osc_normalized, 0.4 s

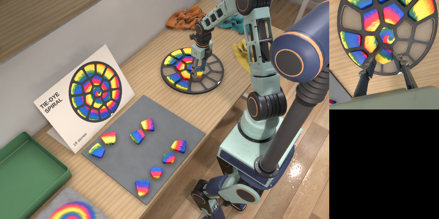R 447 -235 64, 0 0 -100, -9 -100 0, 59. Base. Camera -95 760 1224, 36 -47 -80, -79 -61 0

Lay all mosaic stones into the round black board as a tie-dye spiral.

[0.004, 0.005, -0.040, 0.003, -0.001, 0.003, 0.18, 0.000, 0.000, 0.000]
